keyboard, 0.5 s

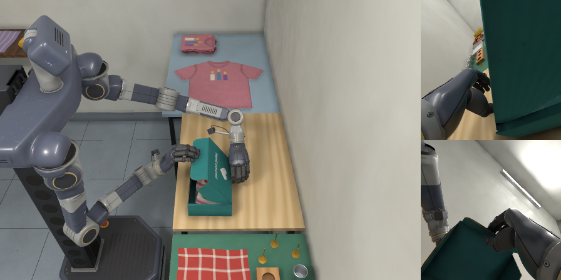R -64 985 921, 100 3 0, 3 -100 0, 8, tips 15 37 123, 20 60 126, 4 60 127, -12 60 122, -27 58 109. L 85 1130 931, 1 97 -24, -5 24 97, 36, tips 17 -21 124, 22 -72 125, 4 -73 125, -12 -73 122, -28 -75 110. Base. Camera 1178, -1 70 71, 100 1 0

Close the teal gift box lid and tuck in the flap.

R> a33 r27 j20 z36 thumb 0 -17 1 index 0 16 -1 middle 0 14 -2 ring 0 15 0 little 0 17 0 L> x1 thumb -3 0 0
